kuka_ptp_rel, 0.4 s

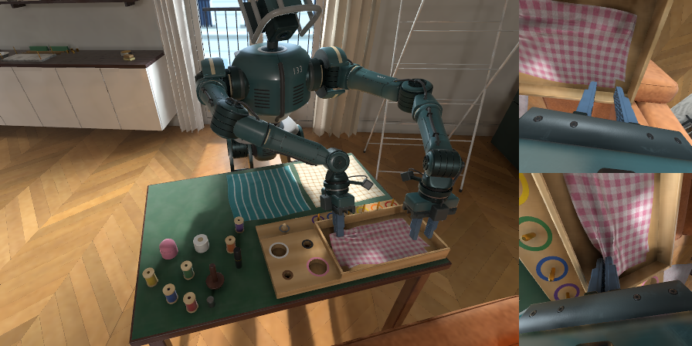R joints 95 -1 -114 75 -104 63 -7, 545 56 29, 41 0 -91, 91 1 41, 2. L joints 92 29 -102 56 94 -74 21, 635 242 66, 14 -1 -99, 11 99 0, 30. Torso joints 292. Base. Camera 1037 -274 666, -78 16 -61, 23 97 -3

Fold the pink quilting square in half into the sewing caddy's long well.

R: GRIP(3.6)
L: PTP_REL {A1 -1.46, A2 -1.99, A3 0.45, A4 -3.76, A5 -0.36, A6 0.77, A7 4.48}
